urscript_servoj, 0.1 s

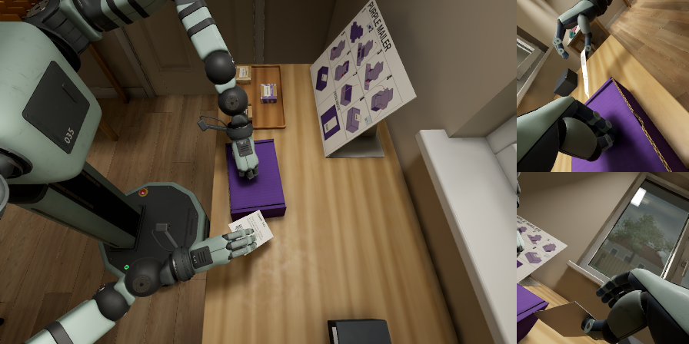R joints 45 79 92 129 -41 20 -106, 492 -224 926, 68 41 -61, 67 -1 74, 35, tips 12 15 104, 17 63 105, 3 63 105, -11 64 102. L joints 108 18 58 96 24 -8 -78, 488 -35 864, 0 0 -100, -30 95 0, 0, tips 10 -35 102, 19 -40 105, 2 -40 104, -11 -42 102. Torso joints 685. Base. Camera 526 -364 1476, 0 48 -88, 100 -1 0
servoj([0.7937, 1.3867, 1.6012, 2.2554, -0.7073, 0.3478, -1.8543]) # right
rq_move(144) # right
set_thumb([0.012, 0.015, 0.104]) # right
set_index([0.017, 0.063, 0.105]) # right
set_middle([0.003, 0.063, 0.105]) # right
set_ring([-0.011, 0.064, 0.102]) # right
servoj([1.8844, 0.3106, 1.0037, 1.6805, 0.4212, -0.1449, -1.3576]) # left
rq_move(255) # left
set_thumb([0.010, -0.035, 0.102]) # left
set_index([0.019, -0.040, 0.105]) # left
set_middle([0.002, -0.040, 0.104]) # left
set_ring([-0.011, -0.042, 0.102]) # left
set_torso([0.685])
set_base([0.000, 0.000, 0.0000])

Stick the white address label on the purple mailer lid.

servoj([0.7946, 1.3865, 1.6016, 2.2548, -0.7059, 0.3482, -1.8533]) # right
rq_move(145) # right
set_thumb([0.012, 0.015, 0.105]) # right
set_ring([-0.010, 0.064, 0.102]) # right
servoj([1.8890, 0.3011, 0.9921, 1.6993, 0.4225, -0.1760, -1.3845]) # left
set_thumb([0.010, -0.035, 0.101]) # left
set_index([0.019, -0.039, 0.105]) # left
set_middle([0.002, -0.043, 0.106]) # left
set_base([0.000, 0.000, 0.0002])
